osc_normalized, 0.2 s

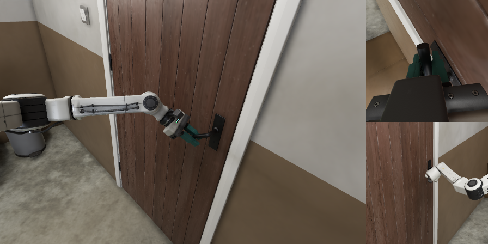R 270 -701 965, -71 -47 -53, 30 -88 37, 21. Camera -68 -193 1442, 53 -64 -56, -72 -69 11

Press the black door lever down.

[0.000, 0.000, 0.000, -0.003, 0.002, -0.004, 1.00]
